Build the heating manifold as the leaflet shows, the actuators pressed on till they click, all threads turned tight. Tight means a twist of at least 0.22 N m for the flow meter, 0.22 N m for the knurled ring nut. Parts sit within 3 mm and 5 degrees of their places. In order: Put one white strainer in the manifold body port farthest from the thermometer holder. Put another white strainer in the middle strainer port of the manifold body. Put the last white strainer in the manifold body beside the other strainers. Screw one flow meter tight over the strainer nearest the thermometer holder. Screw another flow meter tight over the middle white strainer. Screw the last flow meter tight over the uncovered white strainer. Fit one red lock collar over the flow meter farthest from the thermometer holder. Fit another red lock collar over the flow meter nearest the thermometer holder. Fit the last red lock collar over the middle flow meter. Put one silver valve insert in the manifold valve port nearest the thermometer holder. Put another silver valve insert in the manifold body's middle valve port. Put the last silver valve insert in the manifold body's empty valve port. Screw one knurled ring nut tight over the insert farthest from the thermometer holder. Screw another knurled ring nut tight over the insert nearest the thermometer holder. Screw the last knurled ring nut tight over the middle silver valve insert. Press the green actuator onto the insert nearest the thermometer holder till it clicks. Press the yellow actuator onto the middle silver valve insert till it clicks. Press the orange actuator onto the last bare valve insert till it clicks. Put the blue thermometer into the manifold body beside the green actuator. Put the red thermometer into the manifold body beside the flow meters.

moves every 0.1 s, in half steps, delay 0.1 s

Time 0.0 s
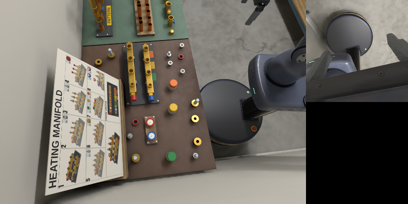C572 R600636396499600500503500600110e659541347

hold
B504499501
B513497505
B526495510
B539493514
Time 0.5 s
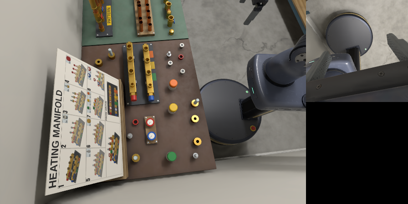C572 R595636396499600500501500600110e653541348

B550491517
B557490520
B561489522
B562489522
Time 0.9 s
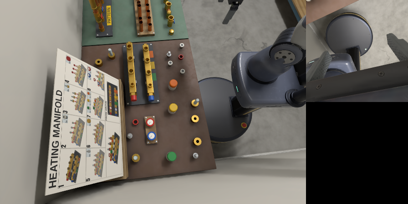C572 R568636396499600500495500600110e630541351

B559490521
B555491520
B546492517
B537493513
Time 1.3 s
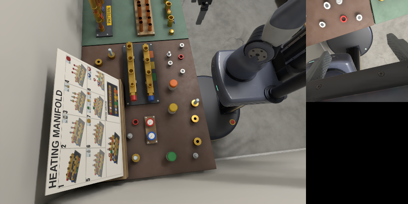C572 R541636395499600500489500599110e606541353

B525495509
B512497505
hold
hold
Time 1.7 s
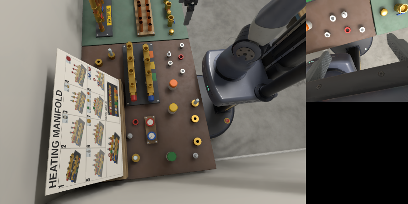C572 R534636394499600500488500599110e599541354

hold
hold
hold
hold
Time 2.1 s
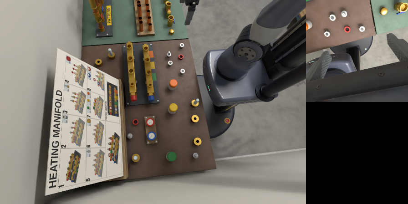C572 R535636394499600500488500599110e600541354

hold
E495507
E489517
E485522
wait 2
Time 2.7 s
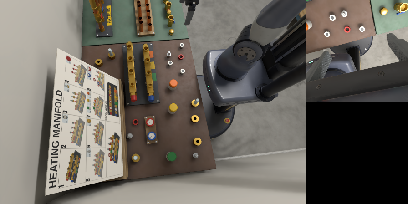C572 R534636394499600500488500599110e599541354

hold
hold
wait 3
R504502502500500500460
R508508504500498500460
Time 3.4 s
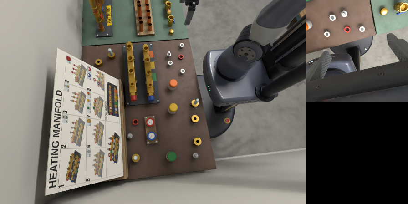C572 R535636394499600500488500599110e600541354

R514532505500488500460
R520558507500474500500
R526584509500454500500
R529602511500436500500
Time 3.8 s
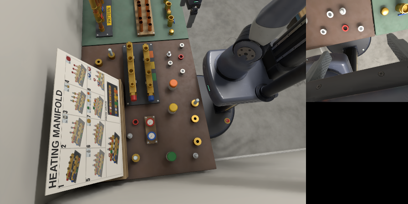C572 R538645396499600500474500597106e596541356

R526608509500428500460
R522608507500424500460
R516610503500424500460
R508604502500432500468
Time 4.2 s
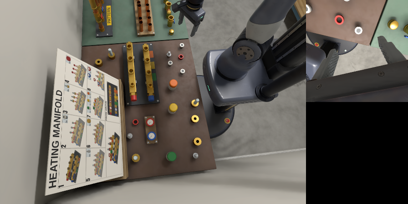C572 R543669397500600500428500569070e581544368

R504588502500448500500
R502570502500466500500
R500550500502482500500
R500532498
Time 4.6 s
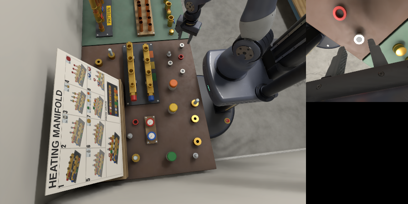C572 R544687398500600499409501541042e567550380

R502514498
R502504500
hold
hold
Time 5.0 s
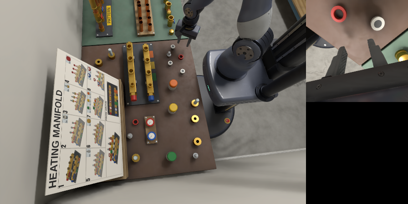C572 R544690398500600500408500540042e565551381

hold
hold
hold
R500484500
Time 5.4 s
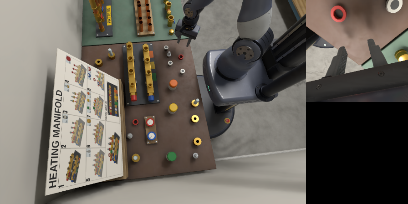C572 R544690398500600500408500540042e565551381

R500464500
R500436500
R500414500500500500540
R500412500500500500540
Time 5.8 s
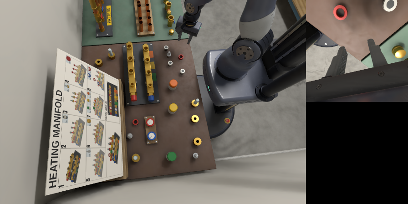C572 R544680398500600500408500540042e577545372

R500426500498500500540
R500452502498500500536
R500476502
R500498500
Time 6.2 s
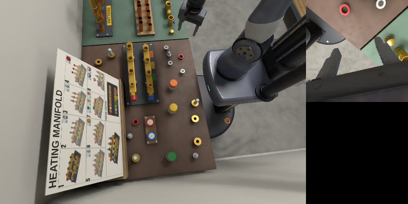C572 R544666398500600500408500540076e586542364

R500512500
R500512500
hold
hold
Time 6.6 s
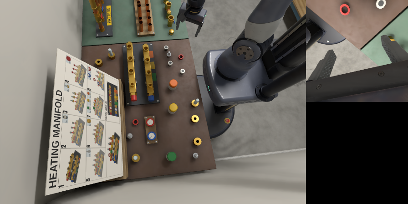C572 R544668398500600500408500540090e585543366

hold
R490496499500500500460
R476496497500500500460
R450514495500500500460
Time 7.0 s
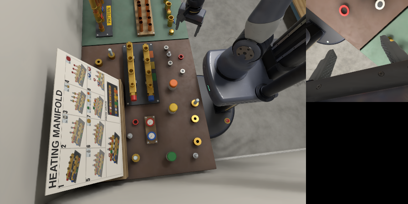C572 R542667397500600500408500540078e584543366

R427536492500500500464
R419554490
R423566490
R446572493
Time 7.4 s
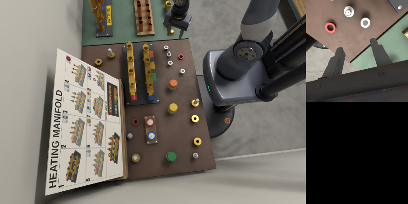C572 R526678395500600500408501540042e566549373

R472570495
R492552498
R498532500
R500514500
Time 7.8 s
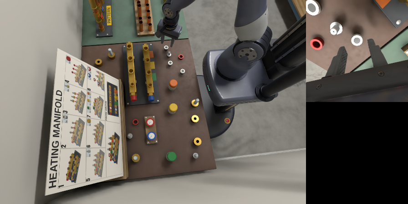C572 R521690395500600499408500540042e555555378

hold
hold
hold
hold
R500514498
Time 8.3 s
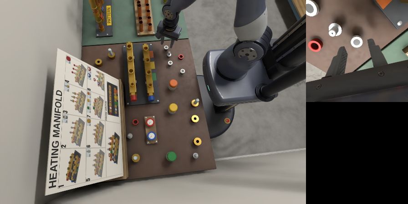C572 R522690395500600500408500540042e555556378

R500526496
R500526498
R500518500502500500478
R500510500
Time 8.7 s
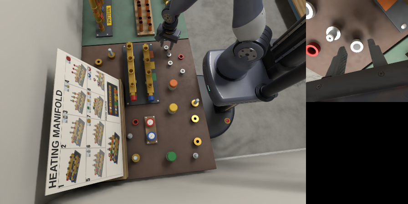C572 R521695394500600500408500540037e551559380

R500506498
hold
R502502500
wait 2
R502486500
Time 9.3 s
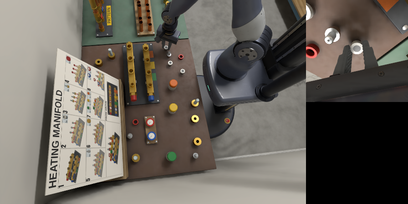C572 R521696394500600500408500540023e550559380

R500464500
R492432498
R478408495
R449410487
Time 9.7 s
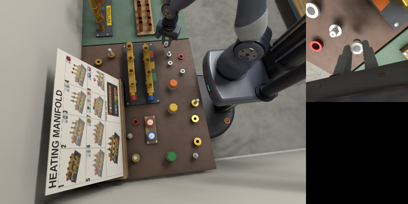C572 R519682394500600500408500540023e559552374

R419426480
R397444473
R388458472
R384468470
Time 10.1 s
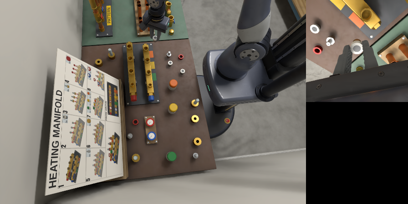C572 R499669388500600500408500540023e557552369

R386472472
R399482473
R415490478
R443502485
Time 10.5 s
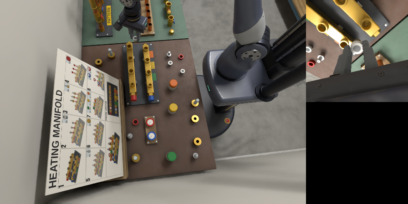C572 R477665382501600500408501540023e545559367

R470510492
hold
hold
hold
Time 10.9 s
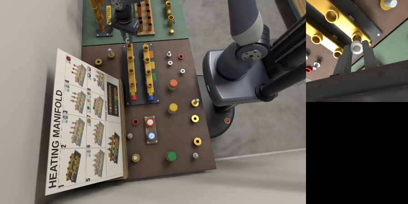C572 R473667381500600500408500540023e542562367

hold
hold
R502498502
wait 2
R502498500
hold
R502502500
R502516498
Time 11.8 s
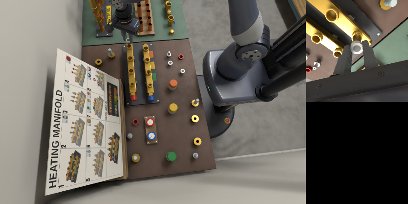C572 R473666381500600500408500540023e542561367

R500532498502500500500
R500532498
R502526500
R502522500
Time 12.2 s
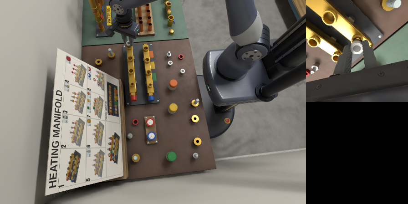C572 R473672381500600501408500540023e539564367

R502526500
R502514500
hold
hold
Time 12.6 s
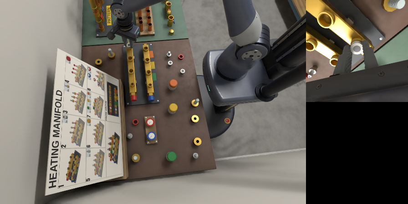C572 R473675381500600501408500540023e538565368

R502504500500500500512
hold
hold
R502498500
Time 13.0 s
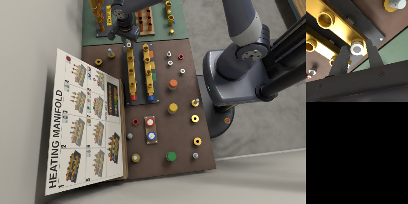C572 R473676381500600501408500540035e538565368

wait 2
R502480500
R508464498
R538464492500502500500
R569476484498504500500
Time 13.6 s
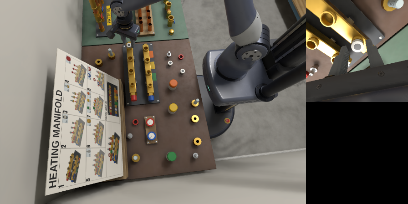C572 R474672380500600501408500540035e542561367

R597494479498506500500
R617512474500510500507
R623524472500512500500
R625530472500512500500
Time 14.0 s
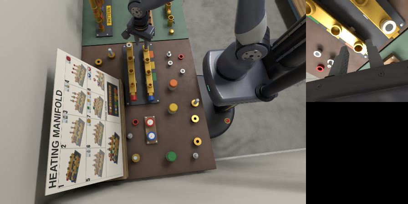C572 R495672376500600501411499545042e555552364

R623538474500512500500
R615544474500512498500
R589554479500510498500
R563560487498506500500
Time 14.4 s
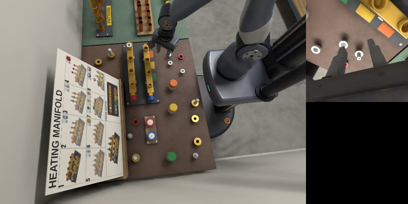C572 R520681370500600501415499553042e561549362

R536552492
R514534497
R504518500
hold
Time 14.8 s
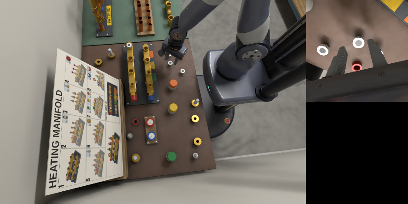C572 R527691369500600500416500555042e555553364

hold
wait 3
R498500500
hold
hold
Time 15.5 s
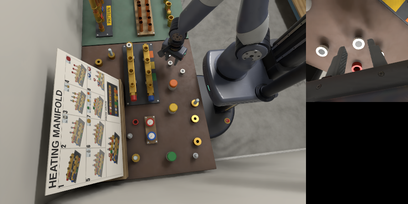C572 R527691369500600500416500555042e554553364

hold
R500510504
R500520506
R500522504500502498500
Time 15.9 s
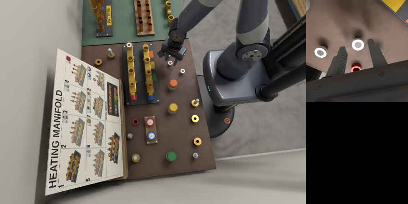C572 R526693369500600500416500555042e552554365

R500514502500502498478
R500510502
R502506500
R502504500
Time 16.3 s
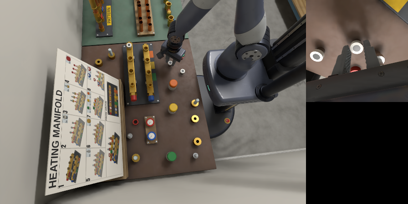C572 R526696370500600500417500555023e549556365

hold
hold
R502484500
R500462500
R490430499
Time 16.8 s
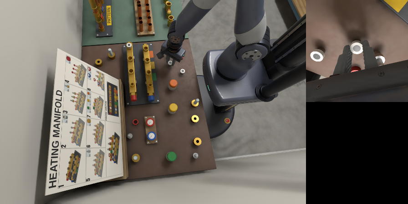C572 R526693370501600500417501555023e553554365

R474408497
R442412495
R409426491
R391448489
